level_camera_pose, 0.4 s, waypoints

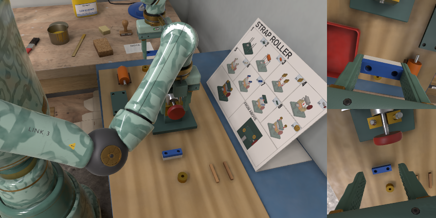R 46 524 539, 0 100 1, 97 0 22, 54. L -15 528 806, 1 100 -1, -97 1 -23, 57. Base. Camera 686, 2 70 71, 100 -3 0
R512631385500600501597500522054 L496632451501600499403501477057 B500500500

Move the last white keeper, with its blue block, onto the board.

R511629406500600501597500522054 L490651465500600499403500477046
